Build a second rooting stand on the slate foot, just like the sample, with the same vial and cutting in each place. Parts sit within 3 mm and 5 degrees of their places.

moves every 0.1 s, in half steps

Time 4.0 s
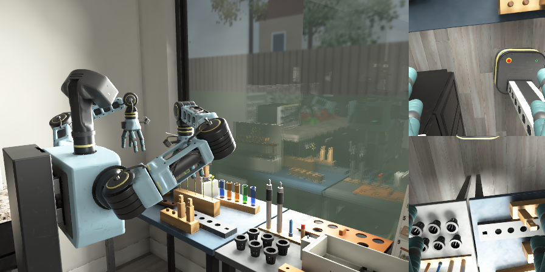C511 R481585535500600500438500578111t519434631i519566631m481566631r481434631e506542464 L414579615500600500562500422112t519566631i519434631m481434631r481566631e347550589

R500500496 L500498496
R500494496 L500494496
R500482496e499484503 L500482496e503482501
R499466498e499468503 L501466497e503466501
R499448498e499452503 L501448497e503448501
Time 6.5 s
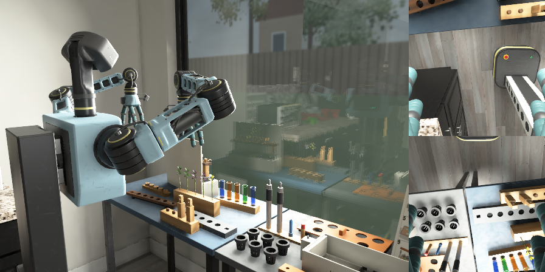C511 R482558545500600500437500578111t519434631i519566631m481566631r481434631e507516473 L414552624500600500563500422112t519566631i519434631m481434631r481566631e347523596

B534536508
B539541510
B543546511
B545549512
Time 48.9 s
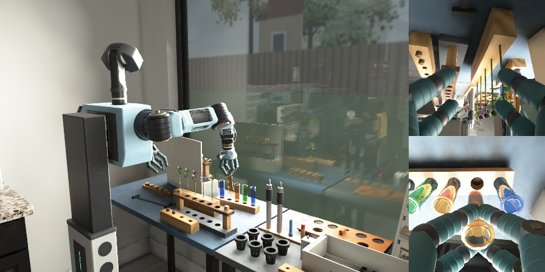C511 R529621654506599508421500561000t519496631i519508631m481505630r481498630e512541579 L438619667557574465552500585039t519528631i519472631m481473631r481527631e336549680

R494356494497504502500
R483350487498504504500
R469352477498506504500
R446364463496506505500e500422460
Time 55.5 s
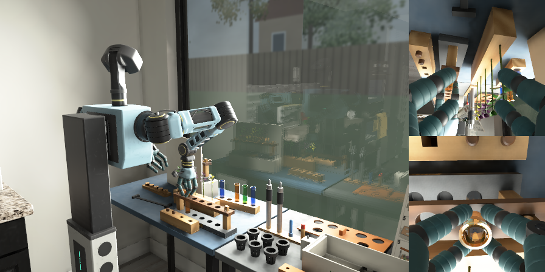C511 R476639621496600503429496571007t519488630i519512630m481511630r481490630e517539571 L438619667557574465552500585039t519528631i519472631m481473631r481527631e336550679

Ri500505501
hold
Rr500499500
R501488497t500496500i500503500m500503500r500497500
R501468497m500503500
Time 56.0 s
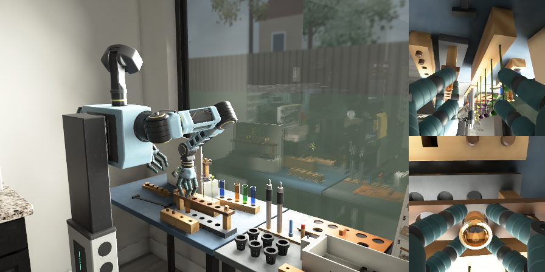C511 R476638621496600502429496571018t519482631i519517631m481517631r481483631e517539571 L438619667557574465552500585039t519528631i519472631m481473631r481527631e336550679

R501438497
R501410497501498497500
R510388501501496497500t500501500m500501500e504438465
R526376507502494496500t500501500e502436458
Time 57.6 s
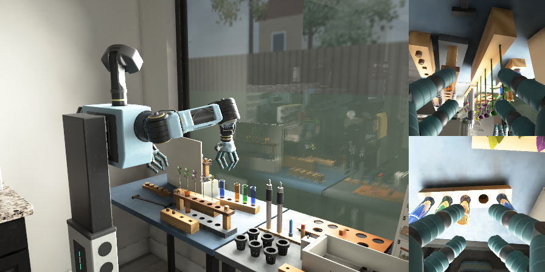C511 R528612643503600506422498563022t519481631i519519631m481520631r481481631e519536566 L438619667557574465552500585039t519528631i519472631m481473631r481527631e336550679

R578592529505494492500
R548596517505496492500
R526578507
R510550501
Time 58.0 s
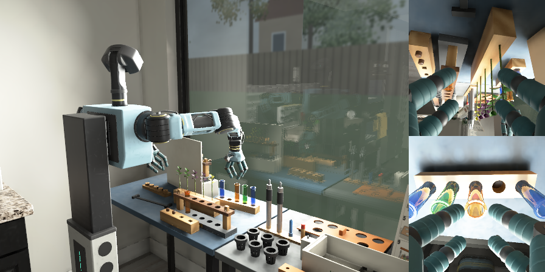C511 R538625647505600507421499561022t519481631i519519631m481520631r481481631e517546573 L438619667557574465552500585039t519528631i519472631m481473631r481527631e336550679

hold
hold
hold
hold
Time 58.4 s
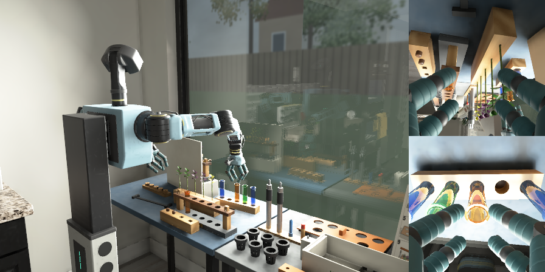C511 R538629647506599508420500561022t519481631i519519631m481520631r481481631e516547573 L438619667557574465552500585039t519528631i519472631m481473631r481527631e336550679

R498512497500498500500
R498526497
R498544497
R499552498
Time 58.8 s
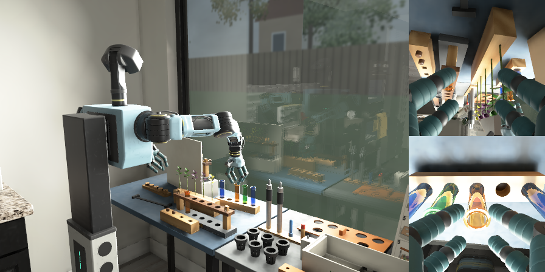C511 R538632647506599508420500560022t519481631i519519631m481520631r481481631e516550574 L438619667557574465552500585039t519528631i519472631m481473631r481527631e336550679

R498544497
hold
hold
Rt500505500i500495500m500495500r500504500
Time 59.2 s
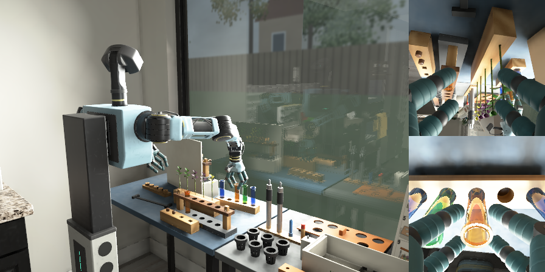C511 R538638647506599508420500560022t519481631i519519631m481520631r481481631e515553575 L438619667557574465552500585039t519528631i519472631m481473631r481527631e336550679

hold
Rt500505500i500495500m500495500r500504500
Rt500505500i500495500m500495500r500504500
Rt500505500i500495500m500495500r500504500
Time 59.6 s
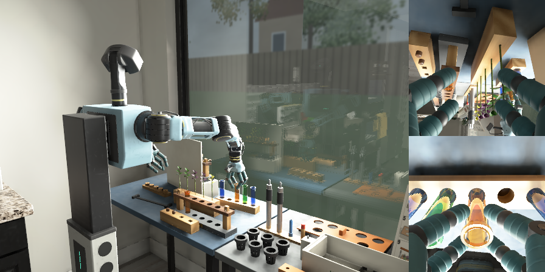C511 R538638647506599508420500560011t519487631i519514631m481514631r481485631e515553575 L438619667557574465552500585039t519528631i519472631m481473631r481527631e336550679

Rt500505500i500495500m500495500r500504500
Rt500505500i500495500m500495500r500504500
Rt500505500i500495500m500495500r500504500
Rt500505500i500495500m500495500r500504500
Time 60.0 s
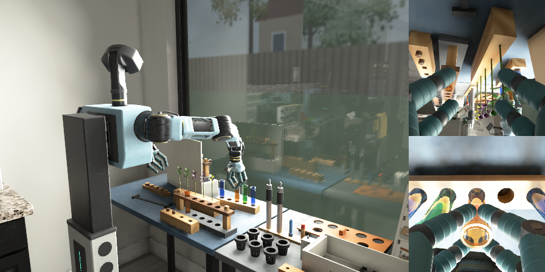C511 R538638647506599508420500560000t519493631i519508631m481509631r481489631e515553575 L438619667557574465552500585039t519528631i519472631m481473631r481527631e336550679

Rt500503500m500498500r500504500
Rt500502499i500497499m500498499r500502499
Rt500505497i500492496m500493496r500506497
Rt500508496i500488494m500488494r500510495
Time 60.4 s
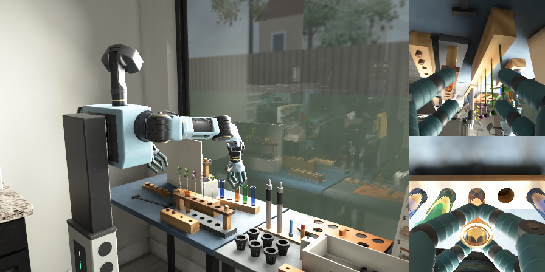C511 R538638647506599508420500560000t519494632i519507632m481507631r481491631e515553575 L438619667557574465552500585039t519528631i519472631m481473631r481527631e336550679

Rt500509496i500486493m500487494r500511495
Rr500511495
R499488498e498490504
R501472497e502480499
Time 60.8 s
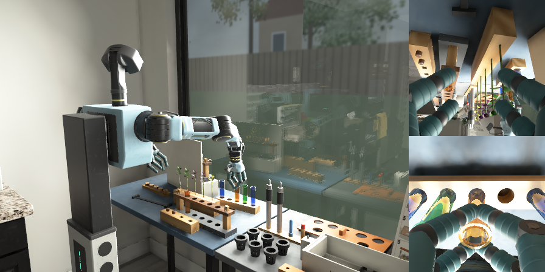C511 R538638647506600508420500560000t519495631i519506631m481502629r481495629e515553575 L438619667557574465552500585039t519528631i519472631m481473631r481527631e336550679

R501454497t499509496e506472494
R501442497e508470490
R496430490500502500500e513460483
R489416476498504501500e516444466
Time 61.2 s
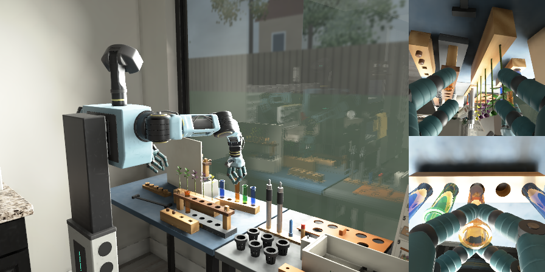C511 R538631647506599508420500560000t519495631i519506631m481501629r481496629e516548573 L438619667557574465552500585039t519528631i519472631m481473631r481527631e336550679

R477412448497506502500e526436443
R462426413496506505500e532432416
R449444386496508505500
R443460368494508506500
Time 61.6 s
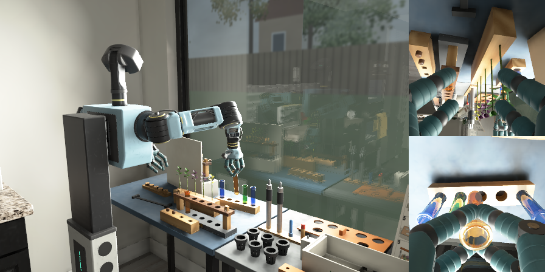C511 R534618637506600507422500563000t519495631i519506631m481502629r481495629e521537561 L438619667557574465552500585039t519528631i519472631m481473631r481527631e336550679

R438468362494508506500
R436472361494508506500
R436472361493508507500
R437472363493508507500e499506368
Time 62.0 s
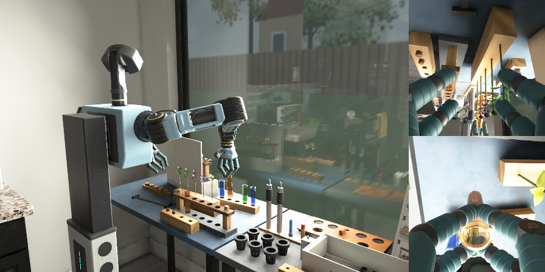C511 R524614615504600505425500566000t519495631i519506631m481502629r481495629e524532540 L438619667557574465552500585039t519528631i519472631m481473631r481527631e336550679

R437472363493508507500e490516369
R437474363e481532365
R443480377493506504500e476538380
R454492401493506504500
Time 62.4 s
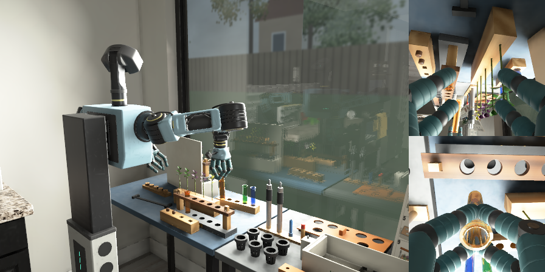C511 R515609594502600503427499569000t519495631i519506631m481502629r481495629e522536519 L438619667557574465552500585039t519528631i519472631m481473631r481527631e336550679

R469502432
hold
hold
R496500493
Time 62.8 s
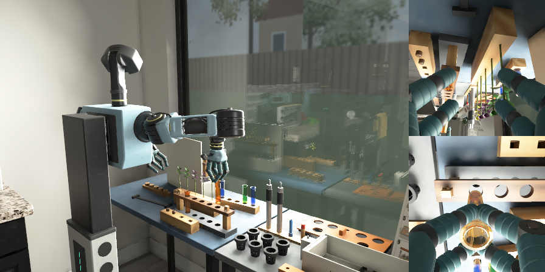C511 R511610586500600501429500570000t519495631i519506631m481502629r481495629e519539511 L438619667557574465552500585039t519528631i519472631m481473631r481527631e336550680

hold
hold
R494508494
R491516494
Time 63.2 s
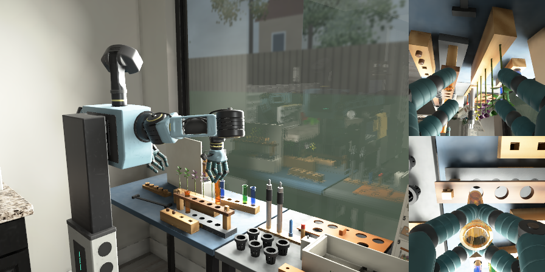C511 R511610586500600500429500570000t519495631i519506631m481502629r481495629e519539511 L438619667557574465552500585039t519528631i519472631m481473631r481527631e336550680

R491524494
R492530495
R496540498501500502500
R499552498499500503500
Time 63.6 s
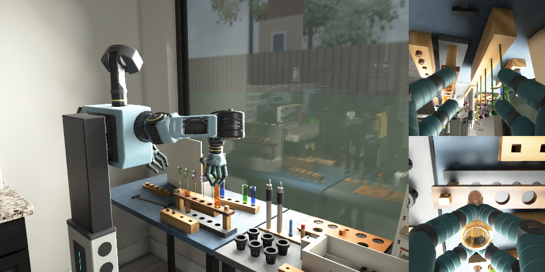C511 R510615585500600500429500570000t519495631i519506631m481503629r481495629e520541511 L438619667557574465552500585039t519528631i519472631m481473631r481527631e336550680

R503566498500500504500
R504576500499500506500
R504578500500500504500
R503570498500500504500
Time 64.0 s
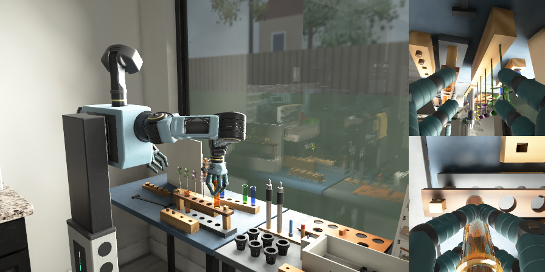C511 R510626585497600499429498570000t519495631i519506631m481503630r481495629e521543515 L438619667557574465552500585039t519528631i519472631m481473631r481527631e336550680

R503548498
R501526497
hold
hold
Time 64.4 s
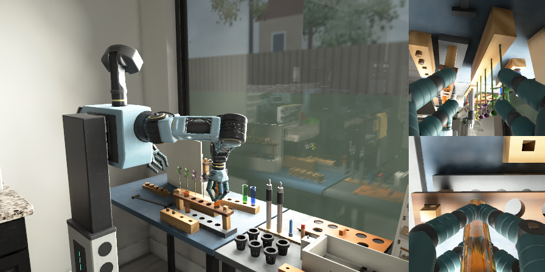C511 R511632585496600499429497570000t519495631i519506631m481503630r481495629e522545516 L438619667557574465552500585039t519528631i519472631m481473631r481527631e336550680

hold
hold
hold
Rt500504498i500492496m500496498r500504498
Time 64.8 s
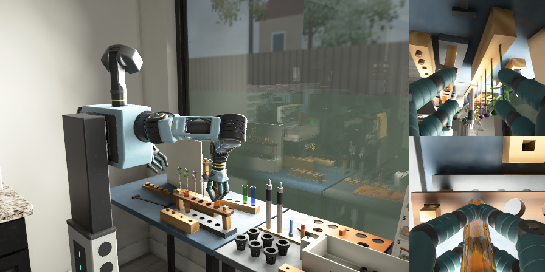C511 R511632585496600500429497570000t519495631i519506631m481503630r481495629e522545516 L438619667557574465552500585039t519528631i519472631m481473631r481527631e336550680

Rt500496499i500501498m500505500r500496500
Rt500491500i500508500m500512501r500491502
Rt500491500i500508500m500513502r500489502
Rt500493501i500507501m500510502r500491502
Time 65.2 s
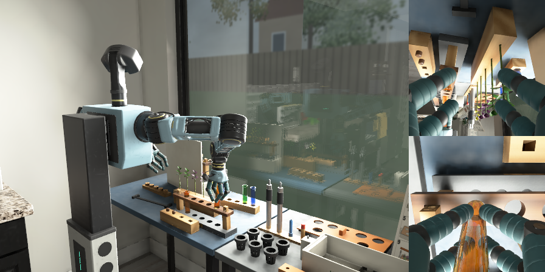C511 R511632585496600500429497570007t519488631i519512631m481511630r481488630e522545516 L438619667557574465552500585039t519528631i519472631m481473631r481527631e336550680

Rm500504500r500494501
Rm500501500r500498500
Rr500501500
hold
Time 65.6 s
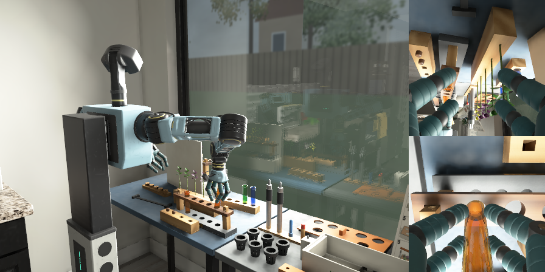C511 R511632585496600500429497570014t519485631i519515631m481515631r481483631e522545516 L438619667557574465552500585039t519528631i519472631m481473631r481527631e336550680

hold
hold
hold
R497500499
Rr500501500
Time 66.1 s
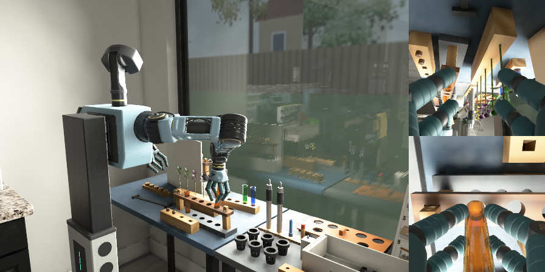C511 R511632585496600500429497570014t519485631i519515631m481516631r481484631e522545516 L438619667557574465552500585039t519528631i519472631m481473631r481527631e336550680

hold
hold
R499484498
R499468498501500497500m500499500
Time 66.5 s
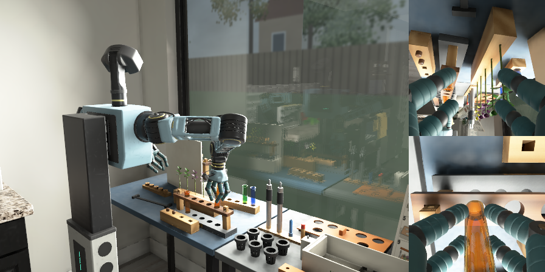C511 R511632585496600500429497570014t519485631i519515631m481516631r481484631e522545516 L438619667557574465552500585039t519528631i519472631m481473631r481527631e336550680

R497456499r500502500
R497452499r500501500
R497452499501500497500
R497450499
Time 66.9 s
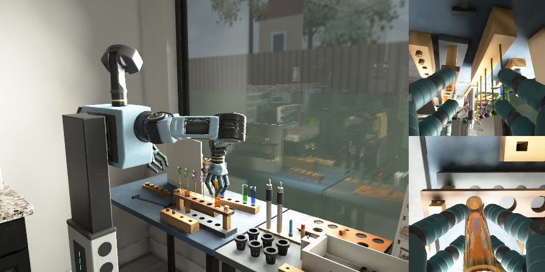C511 R511624585497600500429498570014t519485631i519515631m481515631r481485631e521543514 L438619667557574465552500585039t519528631i519472631m481473631r481527631e336550680

R499452498500500496500r500499500
R498452497
R498452497
R499456498499500498500
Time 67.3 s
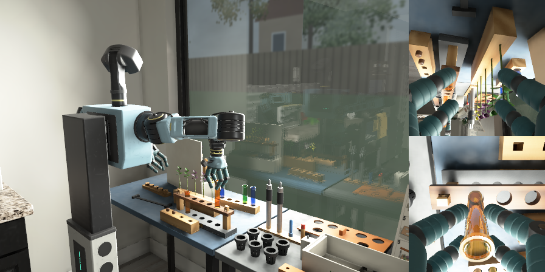C511 R511616585499600500429500570014t519485631i519515631m481515631r481485631e520542512 L438619667557574465552500585039t519528631i519472631m481473631r481527631e336550680

R497468499
hold
hold
Rt500505500i500495500m500495500r500506500
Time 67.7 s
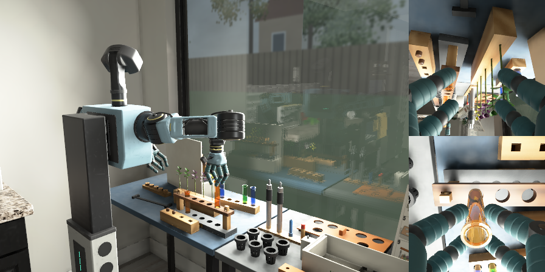C511 R510613585500600500429500570014t519485631i519515631m481515631r481485631e520541511 L438619667557574465552500585039t519528631i519472631m481473631r481527631e336550680

hold
Rt500505500i500495500m500495500r500506500
Rt500505500i500495500m500495500r500506500
Rt500505500i500495500m500495500r500506500
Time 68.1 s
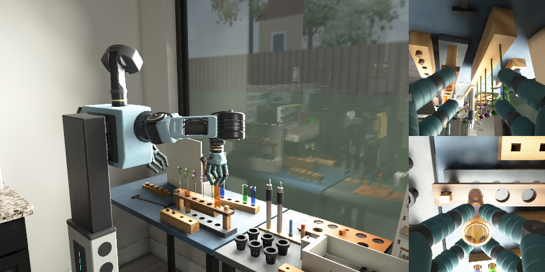C511 R510613585500600500429500570002t519491631i519509631m481509631r481491632e520541511 L438619667557574465552500585039t519528631i519472631m481473631r481527631e336550680

Rt500505500i500494500m500495500
Rt500503499i500495498m500496498r500505498
Rt500507497i500490495m500490496r500511495
Rt500510495i500485492m500485493r500516492
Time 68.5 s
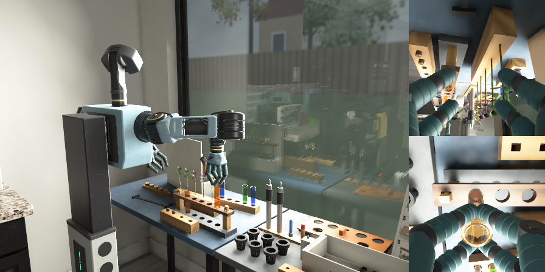C511 R510613585500600500429500570000t519494631i519506631m481506631r481495631e520541511 L438619667557574465552500585039t519528631i519472631m481473631r481527631e336550680

hold
hold
Ri500490495
Rr500511495
hold
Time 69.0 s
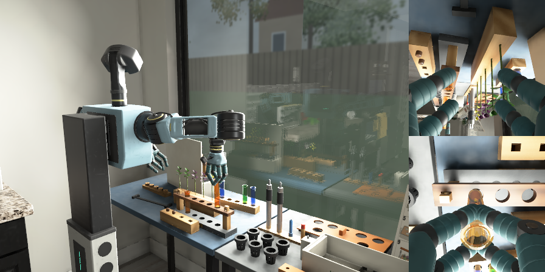C511 R510613585500600500429500570000t519497630i519504630m481503630r481498630e520541511 L438619667557574465552500585039t519528631i519472631m481473631r481527631e336550680

Ri500489495
Rr500511494
hold
R499492498
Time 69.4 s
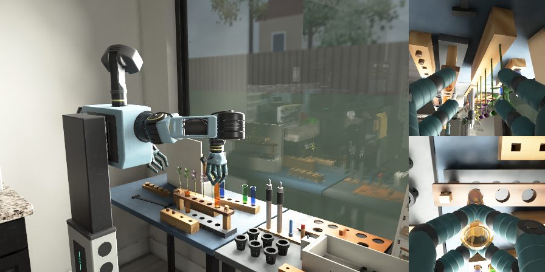C511 R510613585500600500429500570000t519497630i519503630m481503630r481498630e520541511 L438619667557574465552500585039t519528631i519472631m481473631r481527631e336550680

R499480498
R499474498
hold
hold
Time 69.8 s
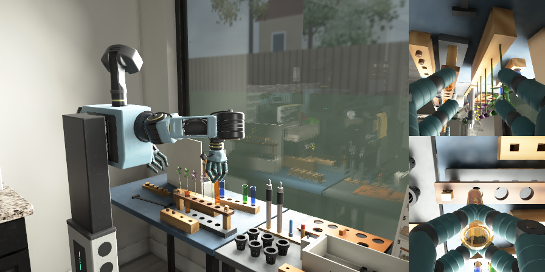C511 R510610585500600500429500570000t519497630i519503630m481503630r481498630e519541511 L438619667557574465552500585039t519528631i519472631m481473631r481527631e336550680

hold
hold
R498506501
R497512502
R497522502
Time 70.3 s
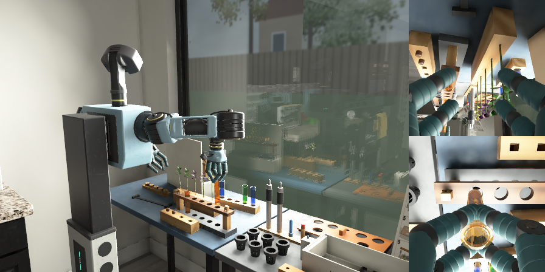C511 R510610586500600500429500570000t519497630i519504630m481503630r481498630e520541511 L438619667557574465552500585039t519528631i519472631m481473631r481527631e336550680

R497528499
R501540497502500499500
R500552496503500501500
R501566494504500502500
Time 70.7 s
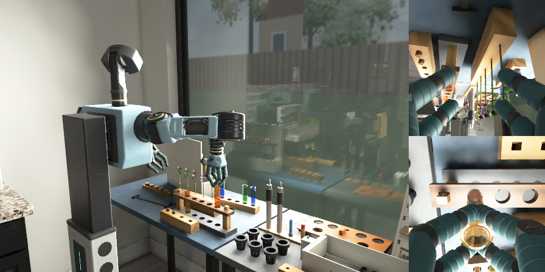C511 R510616586500600500429500570000t519497630i519503630m481503630r481497630e520542512 L438619667557574465552500585039t519528631i519472631m481473631r481527631e336550680

R501574494507500503500
R501576494
R501568494506500501500
R500546496
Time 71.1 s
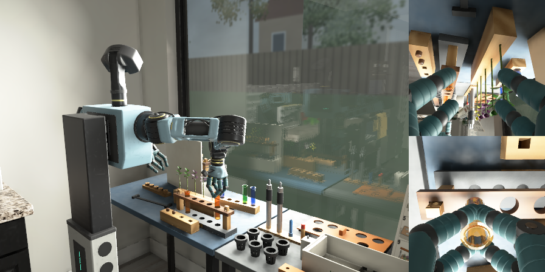C511 R511628585498600502429497570000t519497630i519504630m481504630r481497630e521545513 L438619667557574465552500585039t519528631i519472631m481473631r481527631e336550680

hold
hold
hold
hold
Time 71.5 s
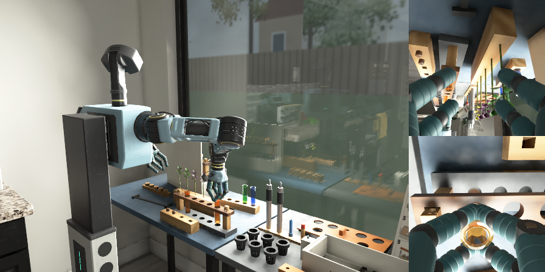C511 R511631585498600503429496570000t519497630i519504630m481504630r481497630e521546514 L438619667557574465552500585039t519528631i519472631m481473631r481527631e336550680

R499508498
R497518499503500501500
R497524499
R497526499
